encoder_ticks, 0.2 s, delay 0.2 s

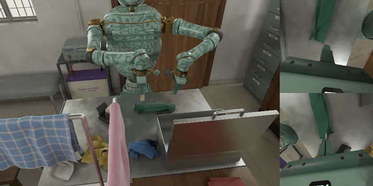R joints 88 2 -78 75 117 -121 22, 508 37 136, 1 0 -100, 100 0 1, 2. L joints 97 55 -100 108 116 -85 -12, 471 234 99, 1 -18 -98, -100 -2 0, 0. Torso joints 291. Base. Camera 1381 25 769, -81 0 -59, 3 100 -3
3046,2069,1158,2899,3374,674,2296,2,3155,2676,914,3282,3365,1084,1912,0,291,0,0,2048

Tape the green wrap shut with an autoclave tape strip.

3059,2159,1155,2996,3416,661,2314,0,3171,2526,893,3151,3441,1009,1956,25,291,0,0,2048
